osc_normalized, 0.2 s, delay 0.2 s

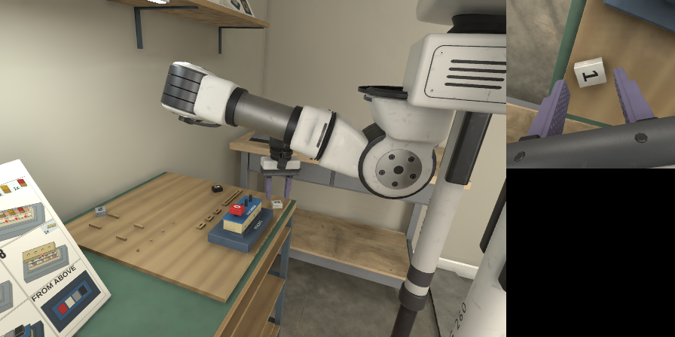R 509 -298 53, 0 1 -100, 84 55 0, 48. Base. Camera 275 495 450, 35 -87 -36, -92 -39 5

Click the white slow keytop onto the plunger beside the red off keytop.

[-0.001, 0.001, -0.060, 0.000, 0.000, 0.000, 0.14, 0.000, 0.000, 0.000]
